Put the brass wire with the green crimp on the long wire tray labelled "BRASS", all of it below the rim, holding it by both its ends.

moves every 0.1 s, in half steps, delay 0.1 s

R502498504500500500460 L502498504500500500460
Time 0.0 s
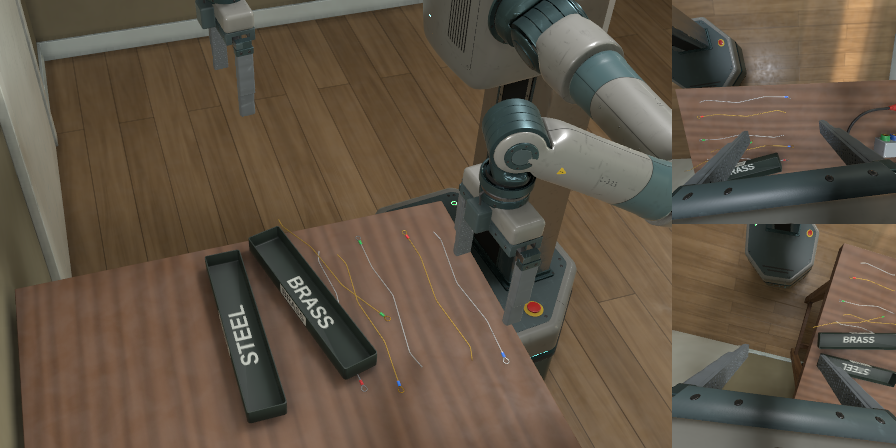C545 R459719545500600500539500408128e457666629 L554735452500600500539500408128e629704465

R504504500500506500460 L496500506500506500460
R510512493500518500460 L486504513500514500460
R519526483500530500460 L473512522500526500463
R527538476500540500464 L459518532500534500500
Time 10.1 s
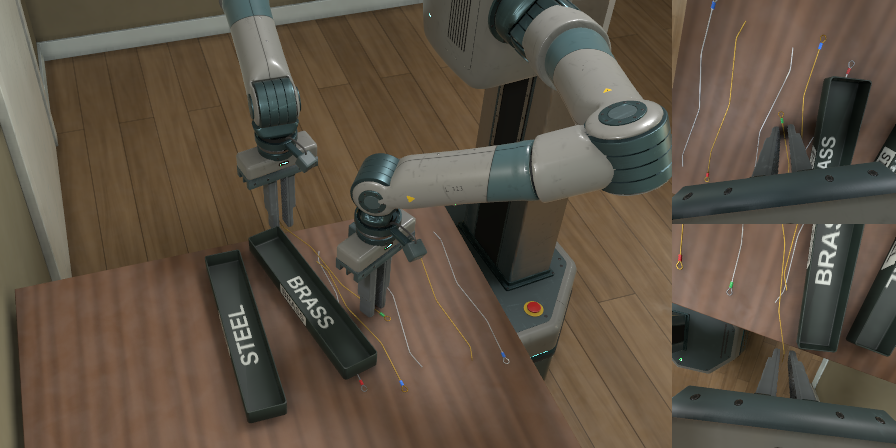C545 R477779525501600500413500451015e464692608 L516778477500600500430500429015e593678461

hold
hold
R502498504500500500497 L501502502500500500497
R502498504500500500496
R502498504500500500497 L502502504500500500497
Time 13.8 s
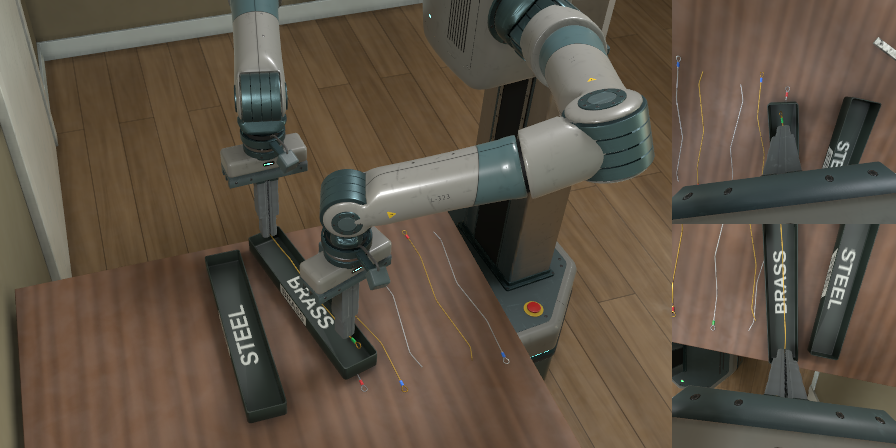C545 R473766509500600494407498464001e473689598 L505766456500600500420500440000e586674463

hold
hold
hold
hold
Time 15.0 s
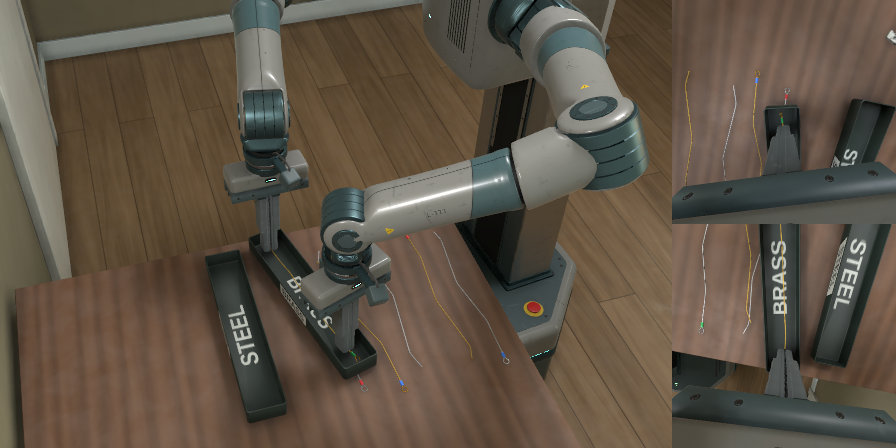C545 R473776508499600494407497464001e473695597 L505775455500600500420500441000e584677462

hold
L501498502
hold
hold
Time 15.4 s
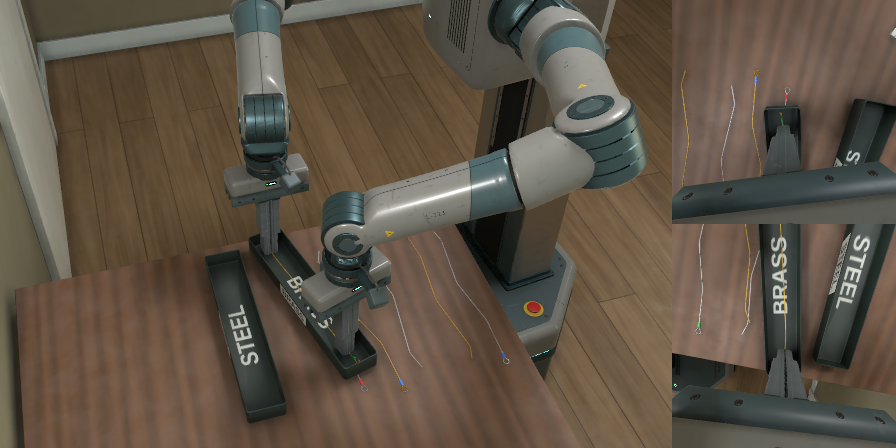C545 R473776508499600494407497464001e473695597 L505776455500600500419500441000e584676462

R501498502500500500511 L501498502500498500513
hold
hold
L502496504500500500500
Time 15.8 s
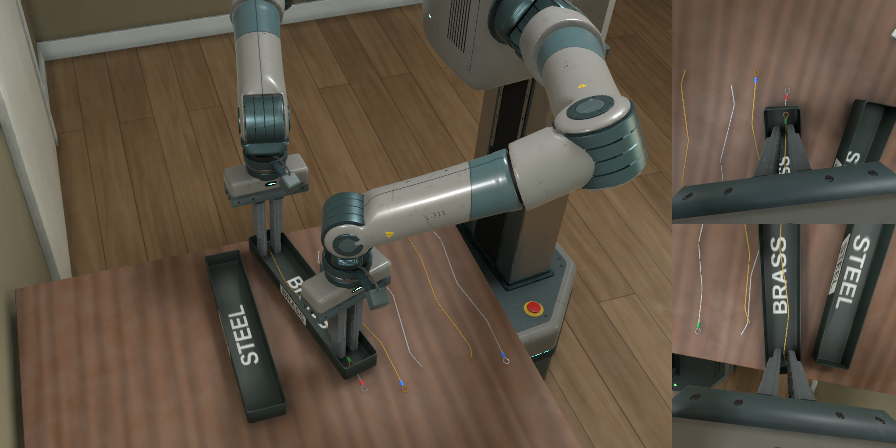C545 R473777508499600494407497464012e474695597 L505776455500600500420500440013e584676462

R502498504
hold
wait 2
R502480504 L501480502
R501458502 L501458502
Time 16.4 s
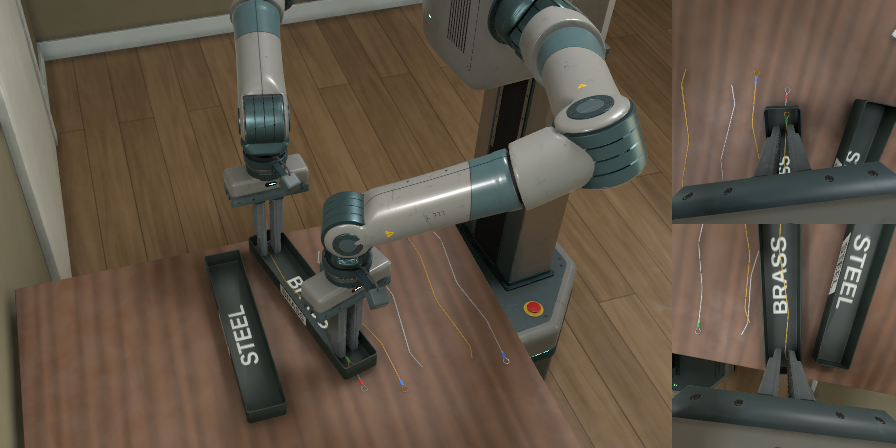C545 R473776508499600494407497464012e473695597 L505776455500600500420500440013e584676462

R501426502 L501426502
R502398504 L502398504
R503380503 L501378502
R502370504 L502370504
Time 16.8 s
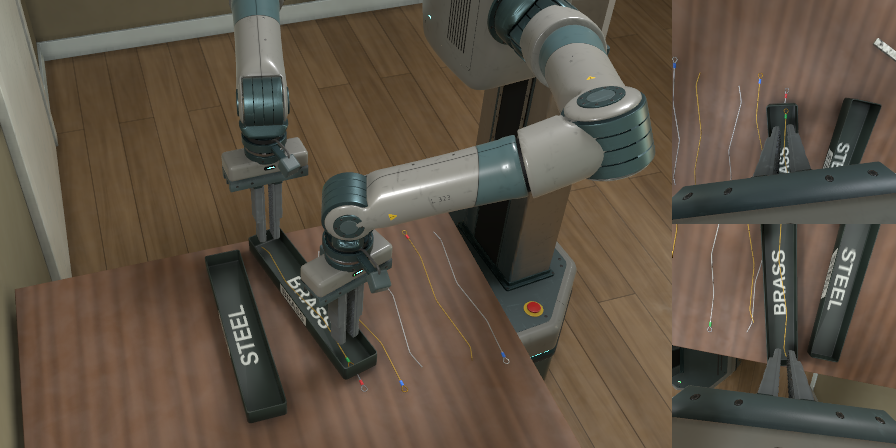C545 R473763508499600494407496464012e474688598 L505763455500600500420500440013e587671463

R503374503 L501374502
R503386503500500500540 L502386504500500500540
R503416503500500500540 L503416501499500498540
R502448504500500500540 L503446503499500498540
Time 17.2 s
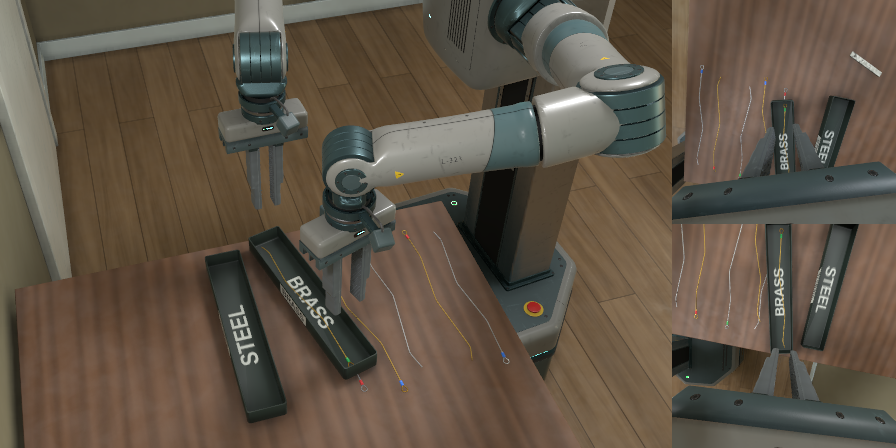C545 R473745508499600494407497464051e476678598 L505745455499600500420499440053e589665466

R502474504500500500540 L501474502499500498540
R499490503500500500540 L501488502500500500540
R502494504500500500540 L501494502500500500535
R502496504500500500534 L502496504
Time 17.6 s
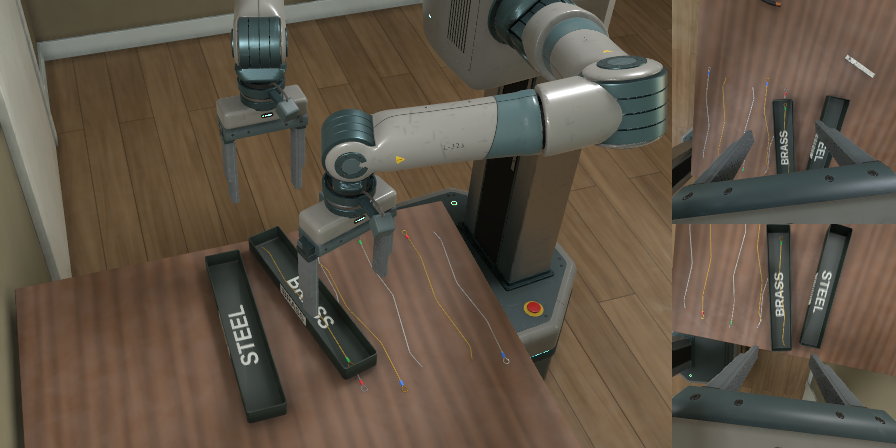C545 R473742508499600494407497464123e477677598 L505742455500600500420500440128e589664466

hold
hold
hold
hold
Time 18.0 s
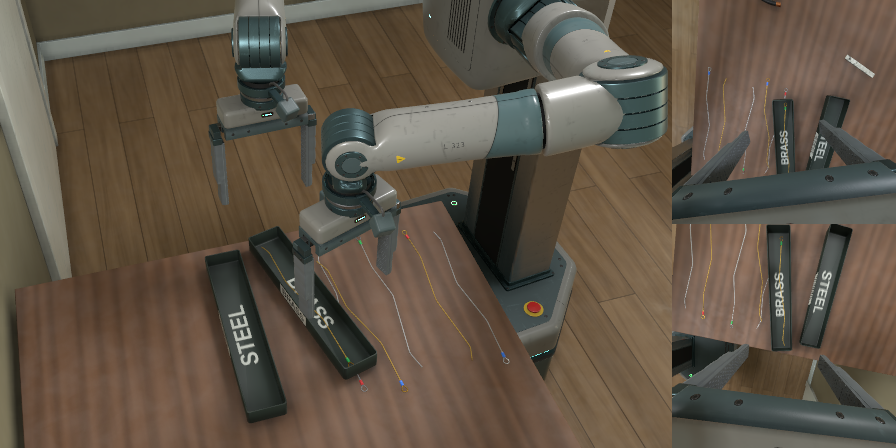C545 R473742508499600494407497464128e477677598 L505742455500600500420500440128e589663466

hold
hold
hold
hold
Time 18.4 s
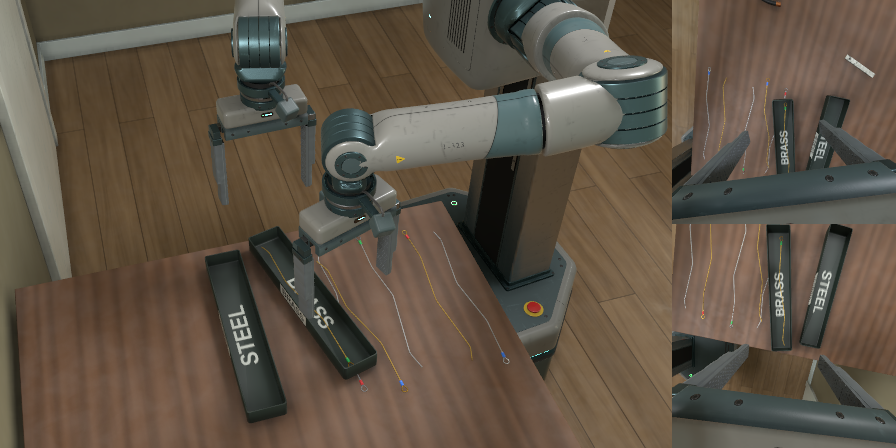C545 R473742508499600494407497464128e477677598 L505742455500600500420500440128e589664466

done
